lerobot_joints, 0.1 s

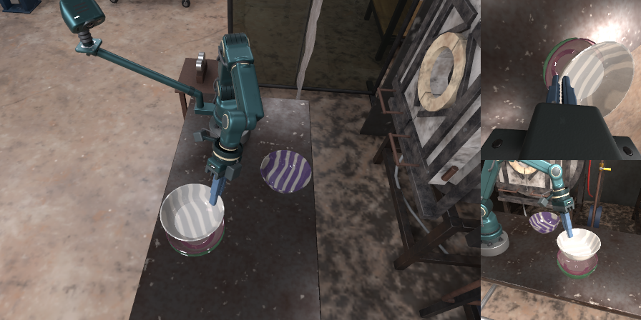R joints -17 20 95 -19 52 -26, 360 4 785, 30 -19 -94, 74 -57 35, 3. Camera 742 97 1480, -59 -5 -80, -9 100 1
{"j1.pos": -16.7, "j2.pos": 20.2, "j3.pos": 95.0, "j4.pos": -19.5, "j5.pos": 52.3, "j6.pos": -26.1, "grip.pos": 3}

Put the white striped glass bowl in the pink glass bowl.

{"j1.pos": -16.7, "j2.pos": 20.0, "j3.pos": 95.6, "j4.pos": -20.1, "j5.pos": 51.3, "j6.pos": -26.1, "grip.pos": 0}
